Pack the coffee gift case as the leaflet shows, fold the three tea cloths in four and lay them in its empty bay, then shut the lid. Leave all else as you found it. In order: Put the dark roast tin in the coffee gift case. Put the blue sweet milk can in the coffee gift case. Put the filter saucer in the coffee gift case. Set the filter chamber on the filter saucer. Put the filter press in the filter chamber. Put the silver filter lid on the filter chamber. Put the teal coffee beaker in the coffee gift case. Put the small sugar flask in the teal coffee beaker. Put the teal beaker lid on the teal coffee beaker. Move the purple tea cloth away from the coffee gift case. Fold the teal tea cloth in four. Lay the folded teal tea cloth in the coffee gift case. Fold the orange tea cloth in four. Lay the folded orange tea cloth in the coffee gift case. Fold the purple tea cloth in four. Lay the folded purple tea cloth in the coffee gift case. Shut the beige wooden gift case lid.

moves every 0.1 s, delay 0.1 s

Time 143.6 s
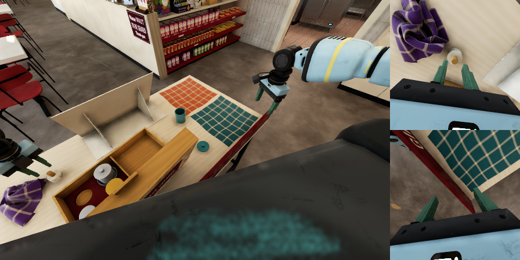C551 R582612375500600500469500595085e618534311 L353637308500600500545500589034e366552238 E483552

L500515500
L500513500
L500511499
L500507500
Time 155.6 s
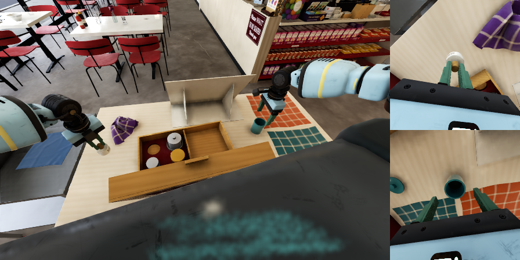C551 R588631374500600500486500599085e618543311 L403628331500600500562500579017e379548262 E483552

R500516500
R500521500
R500523500
R499522500
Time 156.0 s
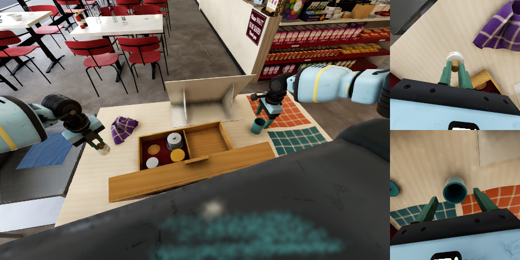C551 R588638374500600500486500599085e616547313 L403628331500600500562500579017e379548262 E483552

R500518501
R500514500
R500510500
hold
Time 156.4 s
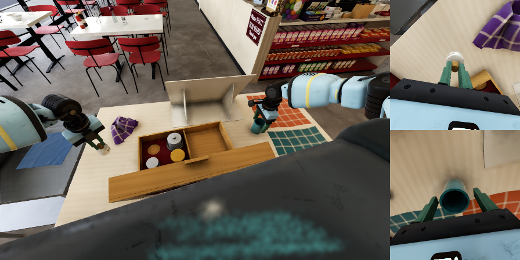C551 R588646374500600500486500599085e614550314 L403628331500600500562500579017e379548262 E483552

R500501500
R500500500500500500460
R500500500500500500460
R500500500500500500460
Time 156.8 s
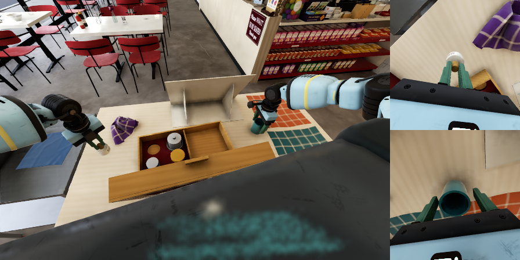C551 R588646374500600500486500599068e614550314 L403628331500600500562500579017e379548262 E483552

R500500500500500500460
R500500500500500500490
R500500500500500500490
R500500500500500500490
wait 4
R500497500e499495501
R499493499
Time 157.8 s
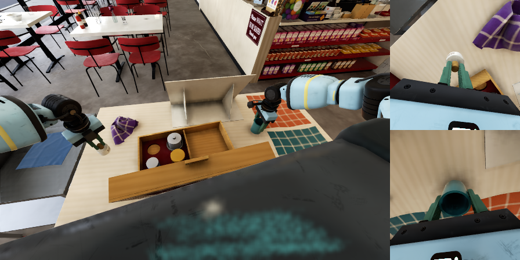C551 R588646374500600500486500599060e614550315 L403628331500600500562500579017e379548262 E483552

R498487500
R499484499
R498479500500501500500
R497476499
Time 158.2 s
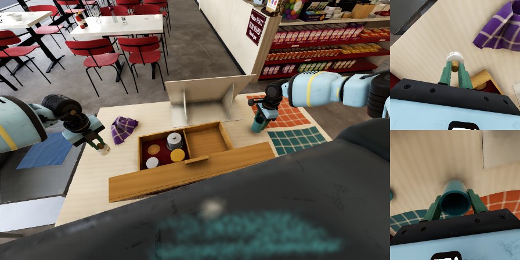C551 R587641374500600500486500599060e616546313 L403628331500600500562500579017e379548262 E483552

R494473498
R489473497
R478479494500501500500
R468486492e493490506
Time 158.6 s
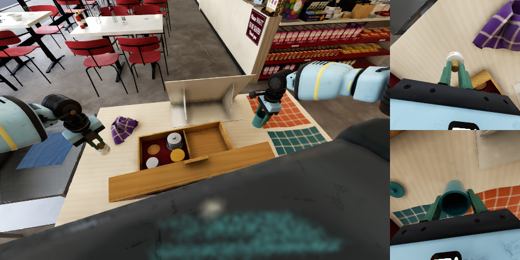C551 R583630373500600501487499599060e618542312 L403628331500600500562500579017e379548262 E483552

R463490491499501500500
R463491491
R463491491
R463491491500501500500
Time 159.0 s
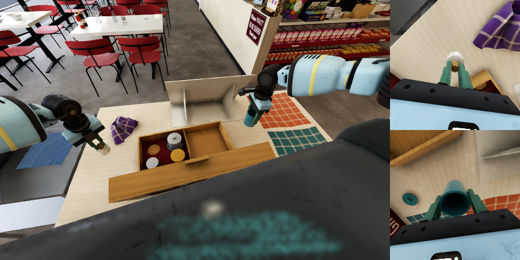C551 R568625369500600500488500599060e613539316 L403628331500600500562500579017e379548262 E483552

R463491490e483493510
R463491490e481492511
R462493491500501500500e480494511
R463497490e479498512
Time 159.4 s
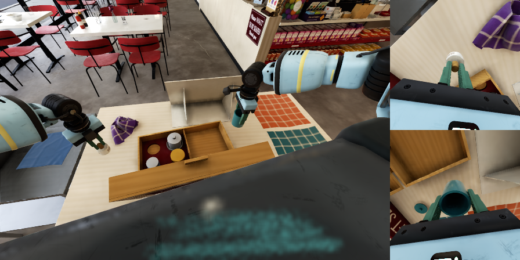C551 R551622366500600500490500599060e604537321 L403628331500600500562500579017e379549263 E483552

R462497491e478497511
R462498491500501501500e476498511
R462499491e474499511
R463499491
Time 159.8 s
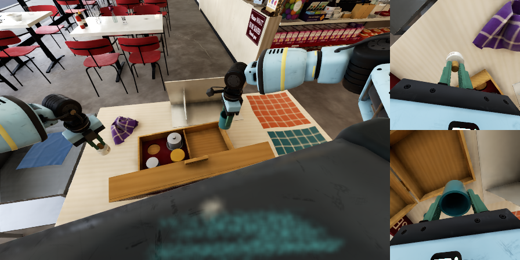C551 R532621361500600500491500600060e594536326 L403628331500600500562500579017e379548263 E483552

R463499491500501500500
R462499491
R462499490
R462500490500501500500e468499506
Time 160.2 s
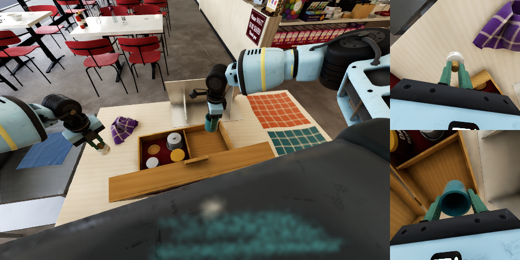C551 R518621357500600500492500600060e582537329 L403628331500600500562500579017e379548262 E483552

R462499491e467498505
R462499491e467500504
R463500490499501500500e467503503
R463499491e467503501
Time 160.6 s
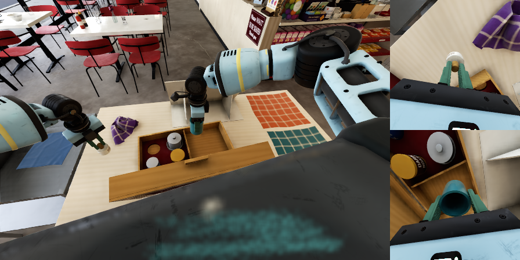C551 R501621353500600500493500600060e567537331 L403629331500600500562500579017e379549263 E483552

R463499491e467504500
R462500490500501500500e466504499
R462500491e465505497
R462499491e465505495
